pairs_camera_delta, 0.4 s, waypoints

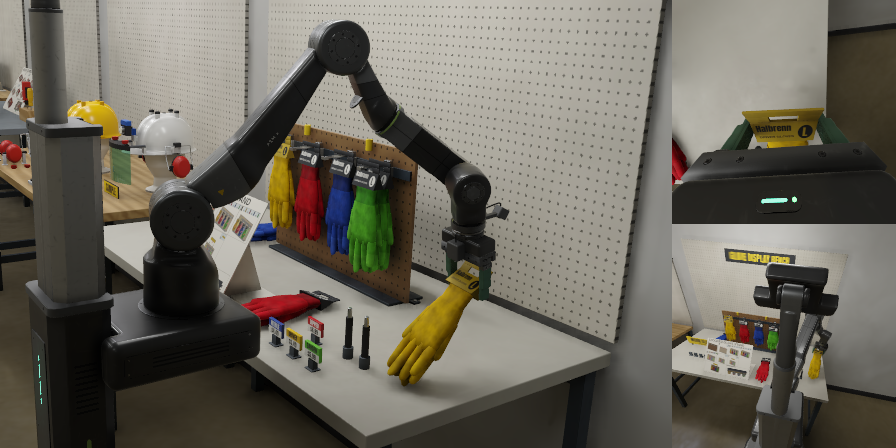R 276 129 1618, 7 91 42, 58 30 -75, 82. Base. Camera 718, 4 -97 -25

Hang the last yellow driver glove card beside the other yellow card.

position x=+2 y=-39 z=-10 rotation rx=+4.9 ry=+4.2 rz=-12.5 grip=-4 | base forward=+0 left=+0 turn_left=+0.0
